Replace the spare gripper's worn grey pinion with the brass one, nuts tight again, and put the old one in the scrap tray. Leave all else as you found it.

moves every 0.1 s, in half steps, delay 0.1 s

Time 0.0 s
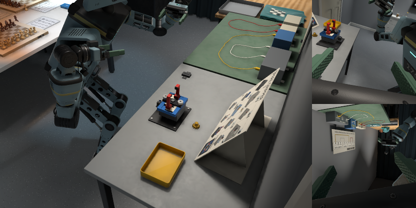C541 R458643501578520559437524574110e401707465 L516653594457522412410497544110e506700678

hold
B503497500
B511491500
B518486500
B519485500
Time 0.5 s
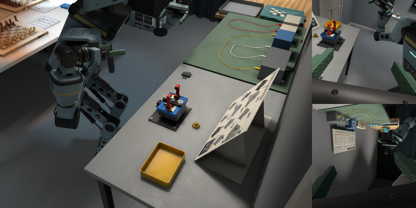C541 R460642499578520559437524574110e402707463 L518653592457522412410497544110e507700676

B512490500
hold
hold
hold
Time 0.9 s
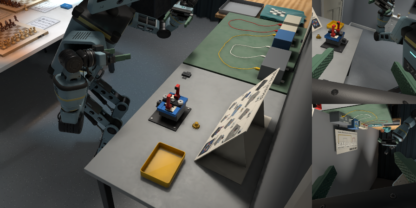C541 R464643494578520560437524574110e407707458 L523653587457522413410496544110e512700671

hold
hold
hold
hold
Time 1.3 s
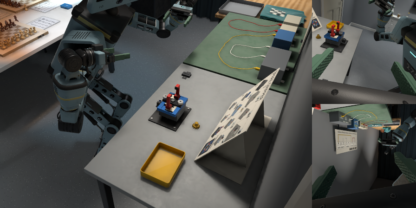C541 R464643494578520559437524574110e407707458 L522653587457522412410497544110e512700671

hold
R526514496507504513500
R553526494514510529500
R561532492522518552500
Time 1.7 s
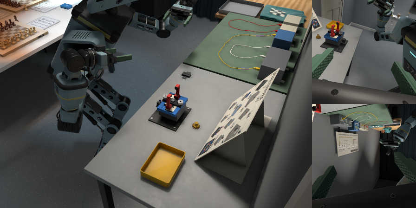C541 R467645494578523559437517576110e406707458 L522653587457522412410497544110e512700671

R557532490531528568500
R551530487535536577500
R547528489533542574460
R545528489531548572460
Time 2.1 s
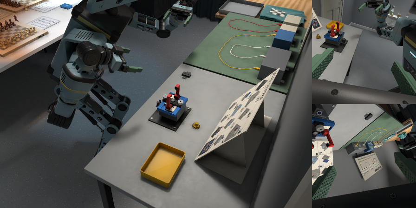C541 R479651492571549551458471586110e401692452 L522653587457522412410497544110e512700671

R543528487527552570460
R543526487523558568460
R541526487522562564460
R539526487518564559473
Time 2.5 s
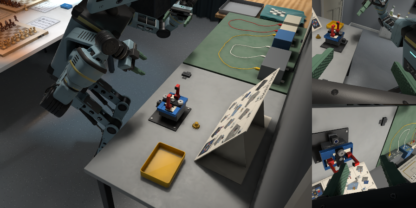C541 R488657489556574537516447583053e403670447 L522653587457522412410497544110e512700671

R539524487514566557500
R539524487510570555500
R537524489506572553500
R537524489501574550500
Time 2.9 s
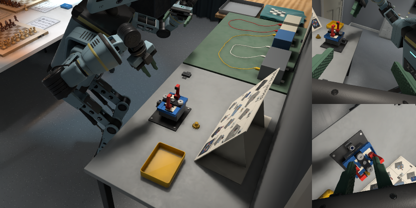C541 R496662487538589524567456560033e411648448 L522653587457522412410497544110e512700671

R537524487497576546500e568416533
R539526485491576541500e576428537
R541532485489572537500e579438542
R537540489490552525500e566462533
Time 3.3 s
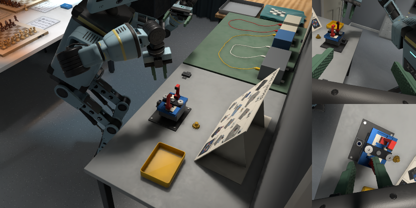C541 R505669483509599505599490506033e426629455 L522653587457522412410497544110e512700671

R529542492493530514500
R514528495496512506500
hold
hold
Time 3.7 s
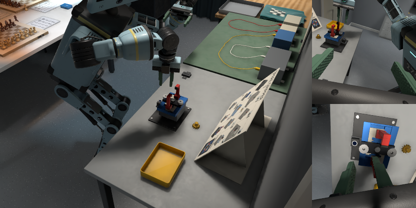C541 R510676482499600500599501486033e436624460 L522653587457522412410496544110e512700671

hold
R502520502
R504544504
R502558504500498500500
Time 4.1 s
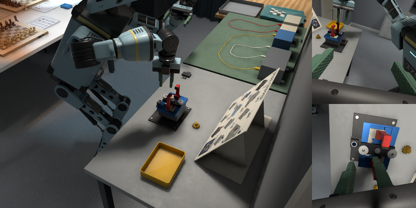C541 R510679482500600500599500486033e436624460 L522653588457522412410497544110e512700671

R500560504500496500500
R500554504
R500542502
R500534500e503518492
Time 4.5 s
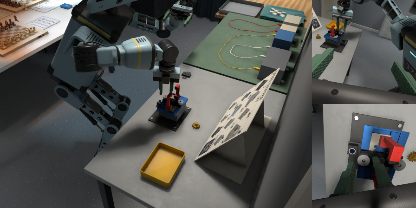C541 R510691483500600500599500488033e438628459 L522653587457522412410497544110e512700671

R500524500
R500514500
hold
R500500500
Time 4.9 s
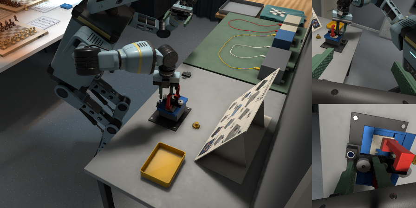C541 R510695483500600500599500488033e438630458 L522653587457522412410497544110e512700671

hold
R500498500500500500484
hold
R500500502
hold
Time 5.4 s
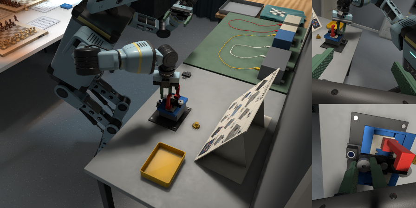C541 R510695483500600500599500488023e438630458 L522653587457522412410497544110e512700671

R500500502500492500500
R500500502500452500492
R500500502500410500500
R500500502500390500500
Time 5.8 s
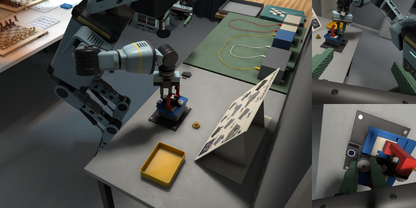C541 R510695483500600500599500511023e438631458 L522653587457522412410497544110e512700671

R500500502500386500500e501518492
R500500502502388500500
R498500502502386500500
R498500502500388500500
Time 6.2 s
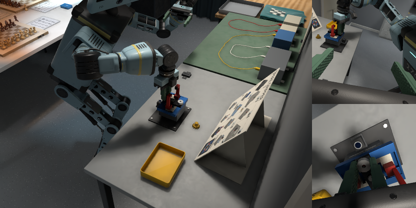C541 R510695483500600500558500581023e438634456 L522653587457522412410497544110e512700671

R498500502500390500500e500514494
R498500502500388500500
R498500502500388500500
R498500502500388500500e504514496
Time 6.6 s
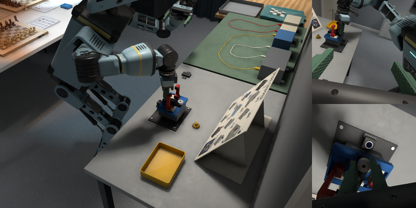C541 R510695483500600500479500598023e438636455 L522653587457522412410497544110e512700671

R498500500500388502500
R498500500500388502500
R498502500500388500500
R498502500500388500500e500512496
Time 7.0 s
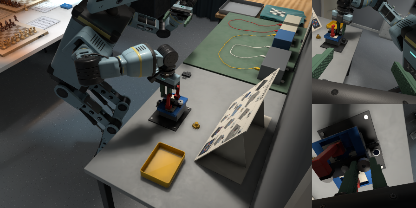C541 R510695483500600500413500550023e439638455 L522653588457522412410497544110e512700671

R498502500500388500500
R498502500500388500500
R500502500500388500500e502512496
R500502500500388500500
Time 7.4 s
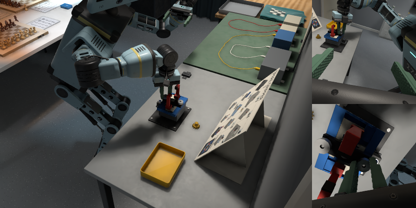C541 R510695483500600500405500469023e439640454 L522653588457522412410497544110e512700671

R500502500500388500500
R500502500500386500500
R500502500500388500500e502510498
R500502500500388500500
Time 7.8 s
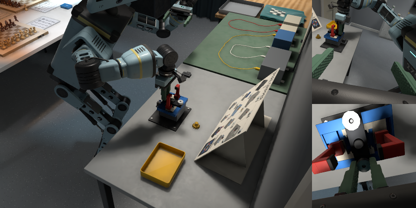C541 R510695483500600500459500409023e439641453 L522653587457522412410497544110e512700671

R500502500500394500500
R500502502500434500500
R500502502500484500514
R500502502500542500507e504504500
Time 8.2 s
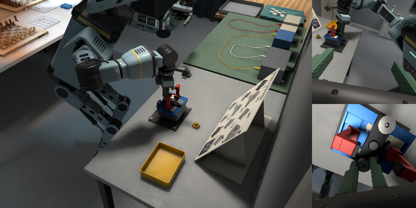C541 R510694483500600500518500402023e439642453 L522653587457522412410497544110e512700671

R502500500500588500500
R500500500500610500500
R500500500500612500500
R500500500500612500500e500494502
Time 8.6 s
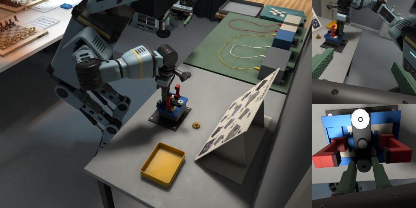C541 R510695483500600500456500410030e439642453 L522653587457522412410497544110e512700671

R500498500500612500500
R500500500500612500500e500494502
R500500500500612500500
R500500500500612500500e500494502
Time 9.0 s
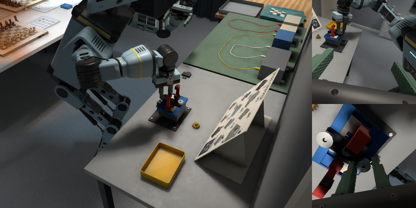C541 R510695483500600500404500473030e439640454 L522653587457522412410497544110e512700671

R500500500500612500500
R500500500500612500500
R500498500500614500500e500494502
R500498500500612500500
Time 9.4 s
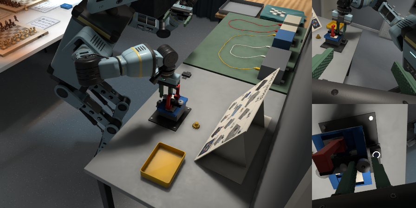C541 R510695483500600500416500553030e439638454 L522653587457522412410497544110e512700671

R500500498500610500500
R500500500500612500500e500490504
R500500500500614500500
R500500500498612500500
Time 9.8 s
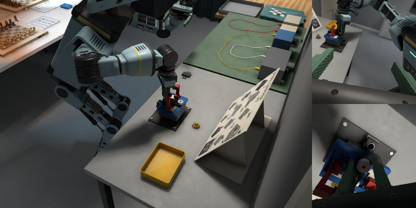C541 R510695483500600501483499599030e438637455 L522653587457522412410497544110e512700671

R500500500498612500500e502492504
R502500500500612500500
R500502500500612500500
R500500500500612500500
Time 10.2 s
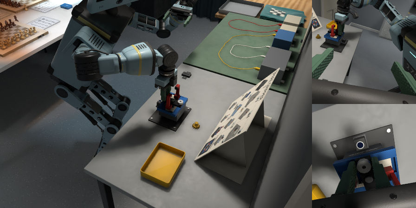C541 R510695483500600500562500579030e438634456 L522653587457522412410497544110e512700671

R500498500500612500500e498488504
R500498500500612500500
R500500500500612500500
R500500500500610500500e500488506
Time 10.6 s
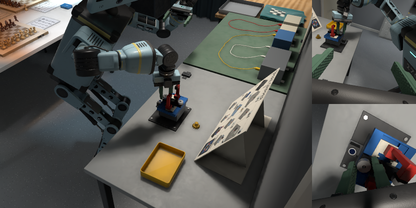C541 R510695483500600500600500507030e438631457 L522653587457522412410497544110e512700671

R500500500500604500500
R500500500500566500500
R500500500500524500500
hold
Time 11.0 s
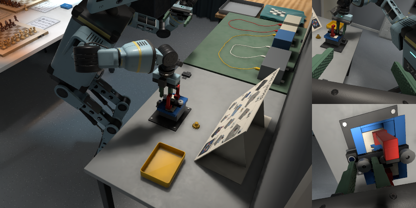C541 R510695483500600500586500449030e438628459 L522653587457522412410497544110e512700671

R500500500500500500488
hold
hold
hold
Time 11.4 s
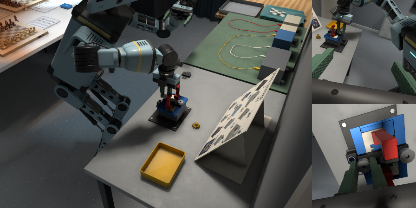C541 R510695483500600500586500449023e438628459 L522653587457522412410497544110e512700671

R500500500500500500492
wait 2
R500500500500454500500
R500500500500406500500
R500500500500388500500e501520490
R500500500500390500500
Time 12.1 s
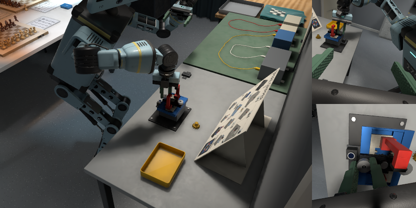C541 R510695483500600500600500490023e438629458 L522653587457522412410497544110e512700671

R500500500500388500500
R500500500500388500500e500514494
R500500500500388500500
R500500500500388500500
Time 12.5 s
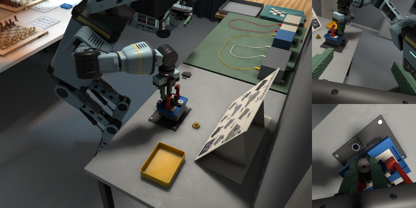C541 R510695483500600500574500567023e438633456 L522653587457522412410497544110e512700671

R500500502500388500500e502516494
R500500502500388500500
R500500502500388500500
R500500502500388500500
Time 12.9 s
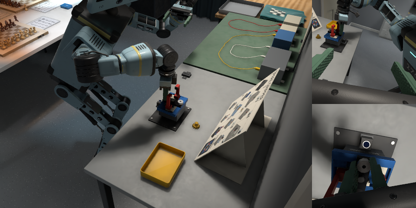C541 R510695483500600500500500600023e438636455 L522653587457522412410497544110e512700671

R500500502500388500500e502512496
R500500502500386500500
R500500502500388500500
R500500502500388500500
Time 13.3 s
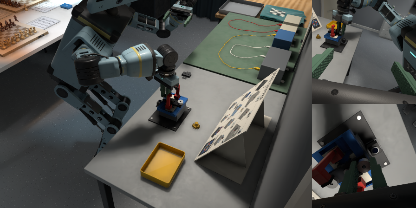C541 R510694483500600500425500566023e439638455 L522653587457522412410497544110e512700671

R500500502500388500500e502514496
R500500502500388500500
R500500502500388500500
R500500502500388500500
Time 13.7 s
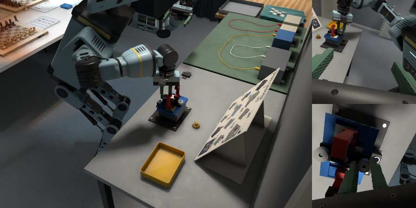C541 R510694483500600500401500489023e439640454 L522653587457522412410496544110e512700671

R500500502500388500500e502512496
R500500502500388500500
R500500502500386500500
R500500502500388500500
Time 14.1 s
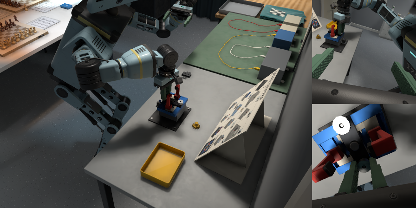C541 R510694483500600500441500419023e439642453 L522653587457522412410497544110e512700671

R500500502500388500500
R498500502500396500500e504512498
R498500502500434500500
R498502502500484500515
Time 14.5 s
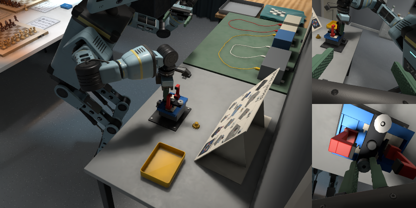C541 R510694483500600500515500401023e439643453 L522653587457522412410496544110e512700671

R500502502500542500507
R500500500500588500500
R500498500500610500500
R500500500500612500500e500494502
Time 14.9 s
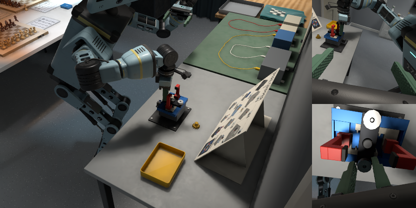C541 R510694483500600500475500403030e439642453 L522653588457522412410497544110e512700671

R500500500500612500500
R500500500500612500500
R500500500500612500500e500494502
R500500500500612500500
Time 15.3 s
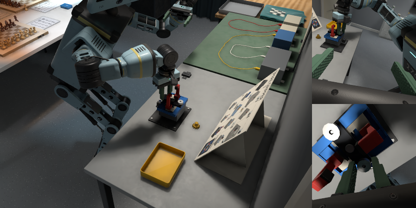C541 R510694483500600500412500453030e439640454 L522653587457522412410497544110e512700671

R500500500500612500500
R500498500500612500500e500494502
R500500500500612500500
R500502498500612500500
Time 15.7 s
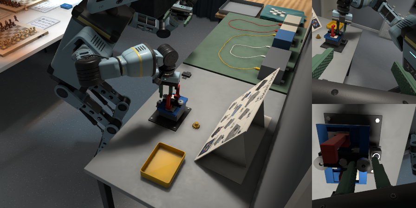C541 R510694483500600500406500535030e439639454 L522653588457522412410497544110e512700671

R500500500500612500500e498492502
R500498500500612500500
R500500500500612500500
R500500500498612500500e498494502
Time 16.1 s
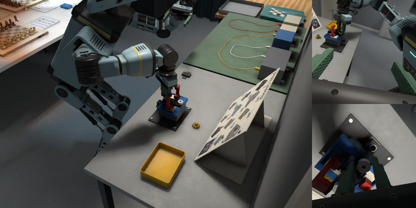C541 R510694483500600500463499593030e439637455 L522653587457522412410497544110e512700671

R500500500498612500500
R500500500500612500500
R500498500500612500500
R500500500500612500500e500490504
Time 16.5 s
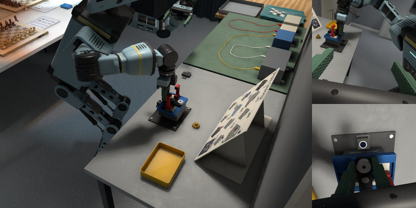C541 R510694483500600500544500590030e438635456 L522653587457522412410497544110e512700671

R500500500500612500500
R500500500500612500500
R502500500500612500500e500486506
R500500500500612500500
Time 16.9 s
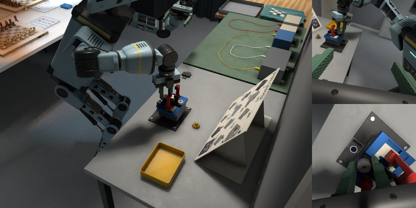C541 R510694483500600500596500527030e438632457 L522653587457522412410497544110e512700671

R500500500500612500500e500488506
R500498500498604500500
R500500500500564500500
R500500500500524500500
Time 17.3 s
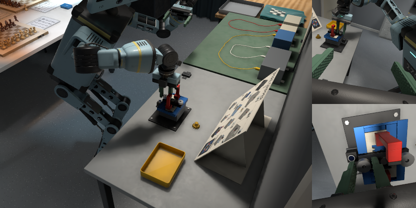C541 R510694483500600500588500453030e438629458 L522653587457522412410497544110e512700671

hold
R500500500500500500488
hold
hold
